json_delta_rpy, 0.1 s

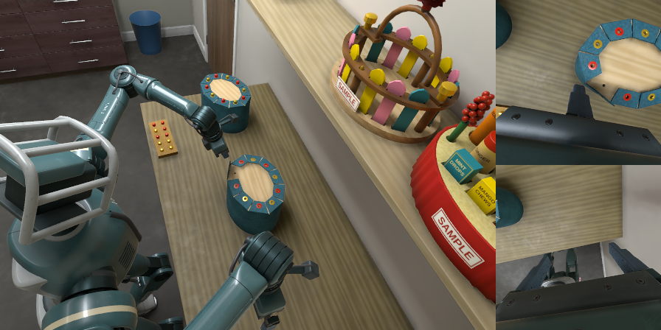R 385 -287 413, 0 0 -100, 0 -100 0, 110. L 489 253 203, 34 0 -94, 0 -100 0, 0. Base. Camera 263 -437 1080, 26 56 -79, 94 -33 7

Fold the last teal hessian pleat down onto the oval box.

{"left": {"position": {"x": 0.4, "y": -16.1, "z": -0.4}}}
